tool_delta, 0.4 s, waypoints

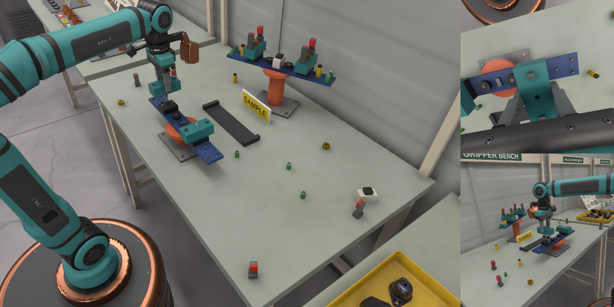R -218 606 1002, 0 100 0, -56 0 83, 44. Base. Camera 787, 0 67 74, 100 0 0

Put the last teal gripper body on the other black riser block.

R500499508500500500490
